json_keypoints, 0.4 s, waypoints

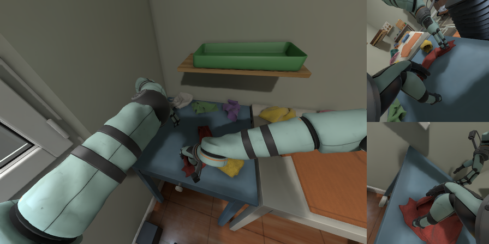R 460 111 790, 0 0 -100, 52 85 0, 63, tips 13 1 105, 18 77 106, 3 77 105. L 610 249 842, 0 0 -100, 15 99 0, 52, tips 13 -7 105, 18 -72 106, 3 -72 105. Base. Head 17 29. Camera 218 28 1259, 68 26 -68, 29 -96 -8
{"right": {"points": [459.6, 111.3, 910.3, 437.7, 76.1, 790.2, 481.3, 146.9, 790.3], "thumb": [12.7, 1.2, 104.8], "index": [18.2, 76.9, 105.8], "middle": [3.2, 76.8, 105.4]}, "left": {"points": [610.1, 249.3, 962.5, 615.0, 284.8, 842.4, 604.3, 213.4, 842.5], "thumb": [12.6, -6.9, 104.6], "index": [17.9, -71.5, 105.6], "middle": [3.5, -72.0, 105.3]}, "base": [0.0, 0.0, 0.000], "head": [0.300, 0.500]}

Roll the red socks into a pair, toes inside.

{"right": {"points": [457.4, 119.1, 929.9, 435.8, 83.0, 810.0, 479.1, 154.3, 809.8], "thumb": [12.6, 1.6, 104.9], "index": [18.1, 76.3, 105.8], "middle": [3.2, 77.1, 105.4]}, "left": {"points": [610.2, 249.5, 962.4, 615.0, 285.2, 842.3, 604.3, 213.4, 842.5], "thumb": [12.6, -6.6, 104.6], "index": [17.9, -71.7, 105.6], "middle": [3.5, -71.6, 105.3]}}
